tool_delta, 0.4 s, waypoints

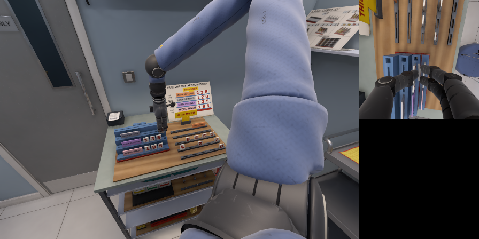R -106 477 638, -2 99 12, 29 12 -95, 0, tips 0 -12 176, 15 11 178, -15 11 178. Base. Head -51 33. Camera 1515, 0 55 83, 100 0 0

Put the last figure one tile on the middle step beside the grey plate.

R412459498504498500499t500510495i500493497m500491496
